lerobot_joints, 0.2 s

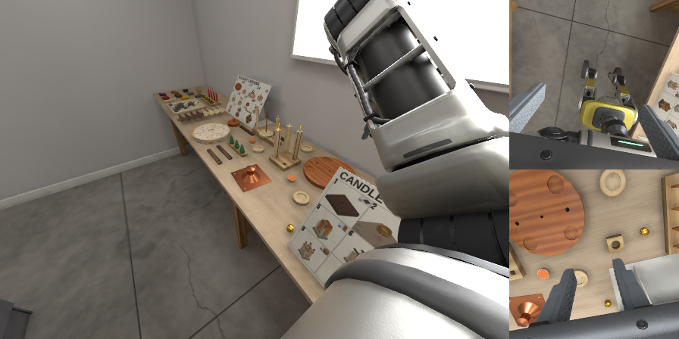R joints 123 22 103 80 54 73 -1, 282 -629 1101, 0 0 -100, -100 3 0, 44. L joints 156 32 -105 85 145 -115 59, 305 152 1407, 0 0 -100, 0 -100 0, 110. Torso joints 488. Base. Head -35 40. Camera 109 -49 1371, 63 -44 -64, -57 -82 0
{"right_j1.pos": 122.6, "right_j2.pos": 21.8, "right_j3.pos": 103.1, "right_j4.pos": 80.0, "right_j5.pos": 54.0, "right_j6.pos": 73.1, "right_j7.pos": -0.8, "right_grip.pos": 40, "left_j1.pos": 155.6, "left_j2.pos": 31.9, "left_j3.pos": -104.9, "left_j4.pos": 85.2, "left_j5.pos": 144.8, "left_j6.pos": -115.0, "left_j7.pos": 58.6, "left_grip.pos": 100, "t1.pos": 488.2, "forward.pos": 0.0, "left.pos": 0.0, "turn_left.pos": 0.0, "pan.pos": -34.9, "tilt.pos": 39.9}

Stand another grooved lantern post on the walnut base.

{"right_j1.pos": 122.7, "right_j2.pos": 21.8, "right_j3.pos": 103.1, "right_j4.pos": 80.1, "right_j5.pos": 54.1, "right_j6.pos": 73.0, "right_j7.pos": -0.9, "right_grip.pos": 40, "left_j1.pos": 155.7, "left_j2.pos": 32.0, "left_j3.pos": -104.8, "left_j4.pos": 85.4, "left_j5.pos": 144.9, "left_j6.pos": -115.0, "left_j7.pos": 58.7, "left_grip.pos": 100, "t1.pos": 488.2, "forward.pos": 60.3, "left.pos": 0.1, "turn_left.pos": 0.1, "pan.pos": -34.8, "tilt.pos": 39.9}
